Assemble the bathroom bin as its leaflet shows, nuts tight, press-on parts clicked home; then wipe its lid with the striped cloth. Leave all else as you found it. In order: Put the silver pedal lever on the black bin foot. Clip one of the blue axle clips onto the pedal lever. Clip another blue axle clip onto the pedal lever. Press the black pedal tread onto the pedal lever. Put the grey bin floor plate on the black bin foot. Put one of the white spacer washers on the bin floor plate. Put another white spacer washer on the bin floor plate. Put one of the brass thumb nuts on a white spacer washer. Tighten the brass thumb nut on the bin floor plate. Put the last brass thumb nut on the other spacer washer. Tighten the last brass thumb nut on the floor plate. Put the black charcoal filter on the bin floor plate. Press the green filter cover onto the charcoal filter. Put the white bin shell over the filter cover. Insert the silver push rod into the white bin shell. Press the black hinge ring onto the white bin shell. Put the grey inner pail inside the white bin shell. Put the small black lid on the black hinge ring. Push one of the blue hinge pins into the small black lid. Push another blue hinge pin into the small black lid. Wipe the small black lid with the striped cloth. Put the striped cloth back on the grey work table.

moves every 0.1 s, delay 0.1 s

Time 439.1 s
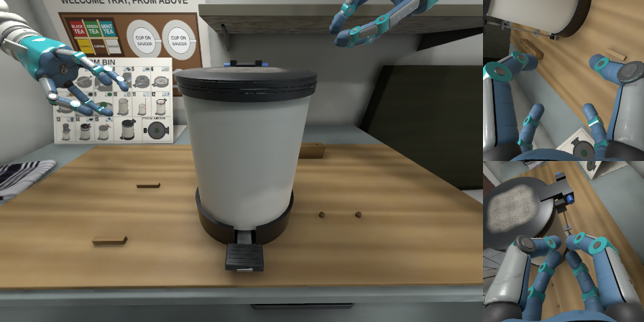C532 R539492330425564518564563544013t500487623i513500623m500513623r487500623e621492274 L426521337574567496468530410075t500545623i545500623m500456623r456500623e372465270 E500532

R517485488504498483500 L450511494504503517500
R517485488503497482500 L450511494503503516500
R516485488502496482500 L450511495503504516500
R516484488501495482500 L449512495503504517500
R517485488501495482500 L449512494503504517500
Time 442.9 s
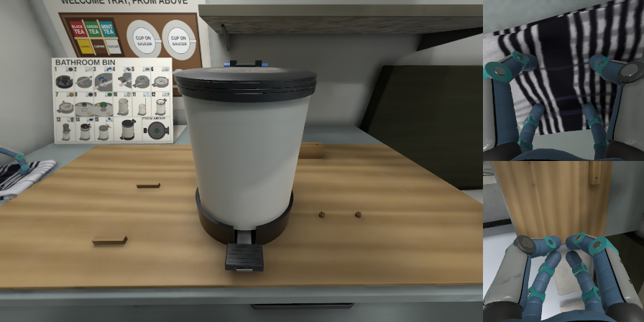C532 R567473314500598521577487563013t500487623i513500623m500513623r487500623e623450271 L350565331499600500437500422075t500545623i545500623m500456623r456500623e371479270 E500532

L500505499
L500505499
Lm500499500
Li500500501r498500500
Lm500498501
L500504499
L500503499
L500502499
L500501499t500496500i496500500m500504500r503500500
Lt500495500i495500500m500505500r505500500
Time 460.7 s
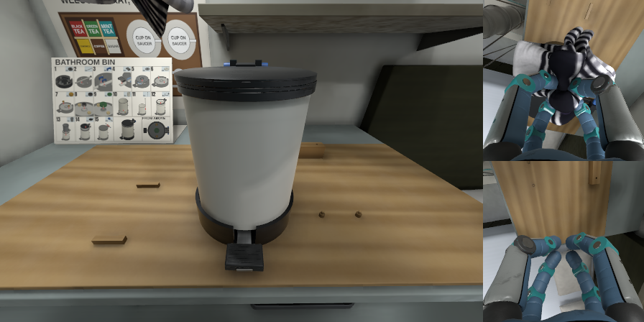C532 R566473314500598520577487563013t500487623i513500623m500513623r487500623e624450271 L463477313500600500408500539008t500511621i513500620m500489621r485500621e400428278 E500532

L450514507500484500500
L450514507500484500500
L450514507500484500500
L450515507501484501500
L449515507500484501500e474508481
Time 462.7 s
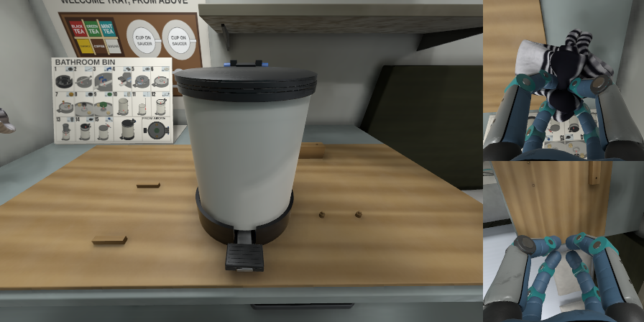C532 R566473314500598521577487563013t500487623i513500623m500513623r487500623e624450271 L359525329500600500428500430006t500510621i514500620m500490620r485500621e366454259 E500532

L469531504500488500500
L482535503501492501500
L492538501
L497538499
L500536499500499500500
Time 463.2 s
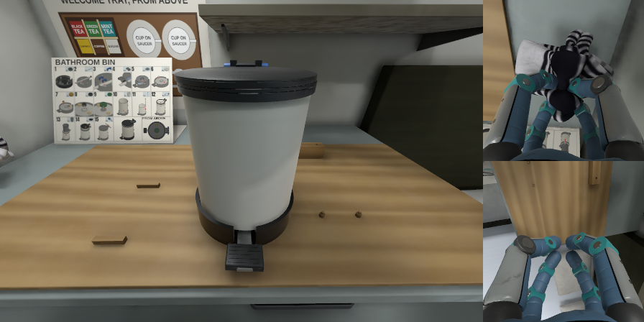C532 R567473314500598521577487563013t500487623i513500623m500513623r487500623e624450271 L350545330499600500437499423006t500510621i514500621m500490620r485500621e367466265 E500532

L501532499
L500527499
L500522499
L501519500
L500514499500499500500
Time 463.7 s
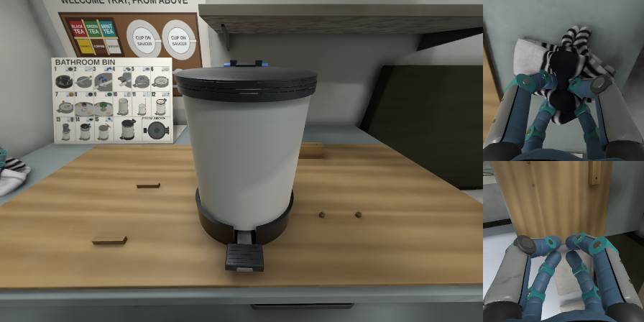C532 R566473314500598521577487563013t500487623i513500623m500513623r487500623e624450271 L350560330499600500437499422006t500510621i514500621m500490620r485500621e370476268 E500532

L500508499
L500503499
hold
hold
L500500500500499500500
Lt500472476i462500465m500536463r538500464
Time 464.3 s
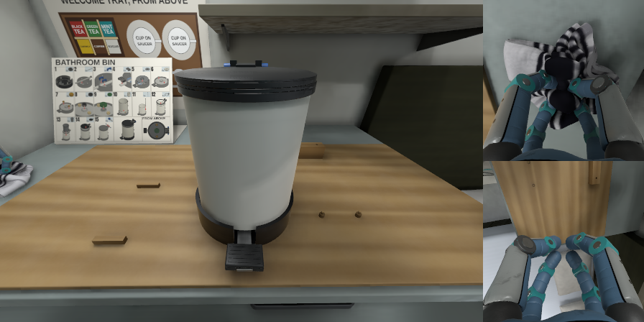C532 R566473314500598521577487563013t500487623i513500623m500513623r487500623e624450271 L350563331499600500437499422006t500510621i514500621m500491620r485500621e371478269 E500532

L500500499t500481485i471500477m500527477r529500477
Lt500503498i495500496m500502496r506500495
Lt500519502i515500502m500481503r486500502
Lt500521502i518500502m500477503r483500502
Lt500520502i518500502m500477503r483500502
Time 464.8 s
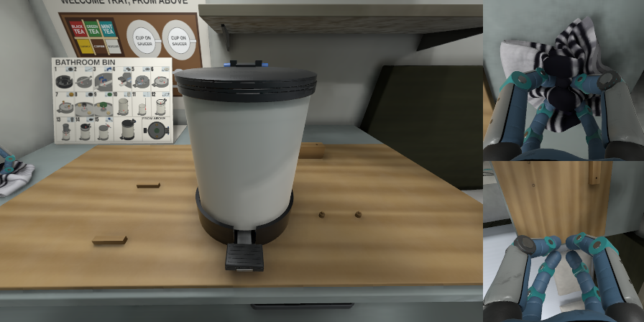C532 R566473314500598521577487563013t500487623i513500623m500513623r487500623e624450271 L350563330499600500438499422035t500526622i524500622m500477622r475500622e371478269 E500532

Lt500508501i510500501m500488501r491500501
Lt500501500i503500500m500497500r498500500
Li497500499m500504499r504500499
L500500500t500490498i485500496m500516496r515500496
Lt500483494i475500490m500525490r525500490
L500501499t500501501i503500501m500497501r496500501
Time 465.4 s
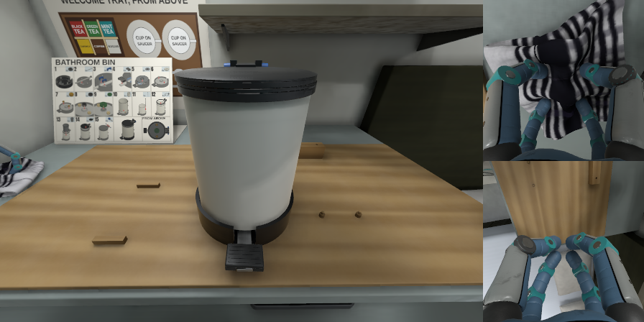C532 R566473314500598521577487563013t500487623i513500623m500513623r487500623e624450271 L350564331499600500438499422038t500528622i525500621m500476621r475500621e371478269 E500532

L500501499i512500504m500488504
L500501499t500510503i518500505m500483505r483500505
L500501499t500505501i508500502m500491502r492500502
L500501499t500511500i511500500m500486500r488500500
Lt500516500i515500500m500482500r485500500
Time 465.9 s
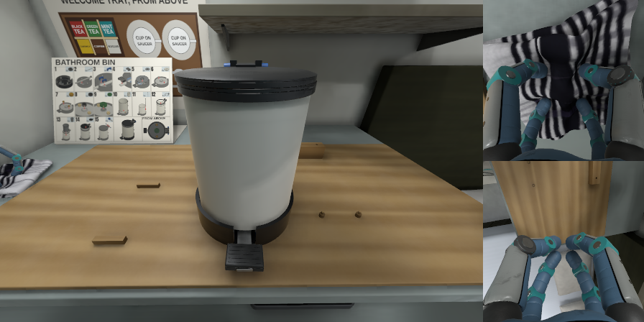C532 R566473314500598521577487563013t500487623i513500623m500513623r487500623e624450271 L350565331499600500438499422051t500532623i533500623m500468623r467500623e371479269 E500532

Lt500516499i515500499m500482499r484500499
Lt500512499i513500499m500486499r487500499
Lm500491499
L500500499t500501500i500500501m500499500r500500501
L500500499t500484499i479500498m500521498r521500498
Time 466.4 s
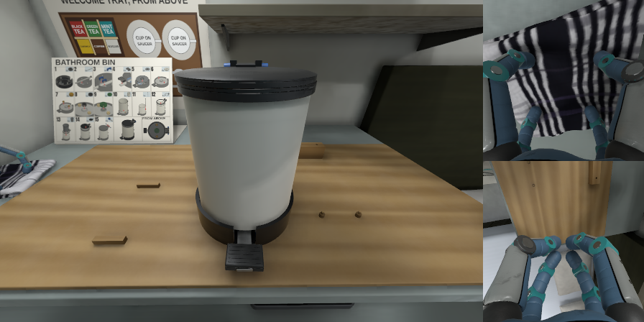C532 R567473314500598521577487563013t500487623i513500623m500513623r487500623e624450271 L350565331499600500438499422088t500551622i549500622m500449622r451500622e371479269 E500532

Lt500469495i459500489m500542490r541500489
Lt500460486i449500474m500553476r551500474
Lt500471488i464500481m500537481r536500481
L500497499t500487496i485500496m500516495r515500495
L500494499t500497502i495500503m500506502r506500502
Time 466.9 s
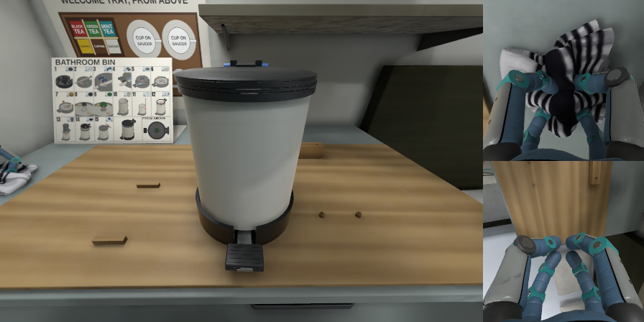C532 R566473314500598520577487563013t500487623i513500623m500513623r487500623e624450271 L350565331499600500438499422018t500517616i513500613m500485615r486500614e371479269 E500532

L499489499t500501503i500500504m500501503r501500503
L500485499t500501502i500500502m500500501r501500502
L500480500t500501501i501500502m500500501r500500501
L500476500t500501501i501500501m500499501r499500501
L500471499i502500501m500498501r499500501
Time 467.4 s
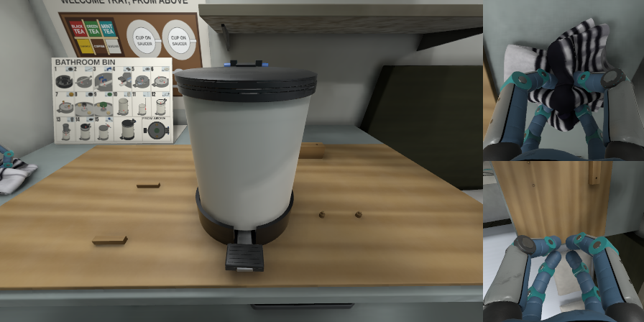C532 R566473314500598520577487563013t500487623i513500623m500513623r487500623e624450271 L350558331499600500438499422025t500521621i517500620m500482621r483500620e369473267 E500532

L500467499t500501501i502500501m500498501r499500501
L502464497i502500501r498500501
L505463496m500499501
L511464491i501500501m500499501
L517465487i501500501
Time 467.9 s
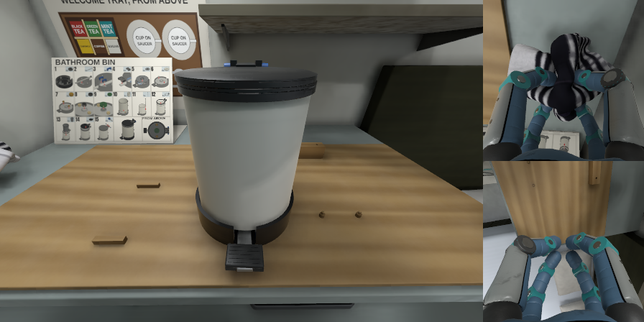C532 R566473314500598520577487563013t500487623i513500623m500513623r487500623e624450271 L351540329499600500438499422030t500522622i519500622m500479622r480500622e366462261 E500532

L522465484
L524466482500501500500
L524468482t500501501r499500501
L522471483500500500500t500504501i506500500m500495500r493500501
L516478488t500513501i515500501m500487501r485500501e498487488
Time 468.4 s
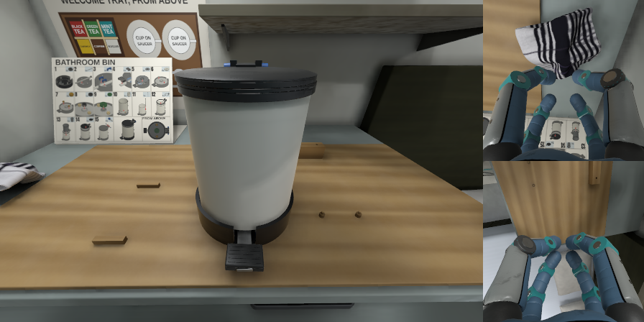C532 R566473314500598520577487563013t500487623i513500623m500513623r487500623e624450271 L364523321499600500437500422031t500523623i521500623m500478623r479500623e361451250 E500532

L510486492t500520500i522500500m500479500r478500500
L505493496t500517500i519500500m500481500r482500500
Lm500488500
hold
Lm500498500
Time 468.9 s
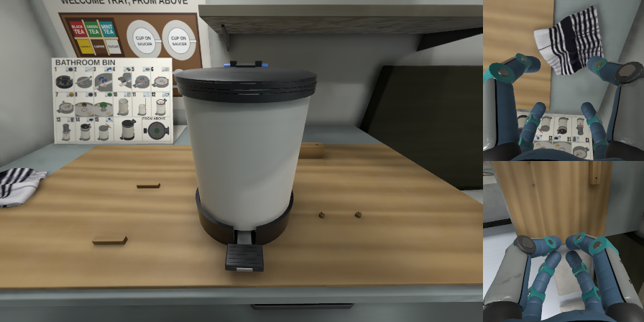C532 R566473314500598520577487563013t500487623i513500623m500513623r487500623e624450271 L368518318500600500438500422073t500544623i543500623m500457623r457500623e361449248 E500532

hold
L499504500r499500500
L497510500
L495521500
L493531501
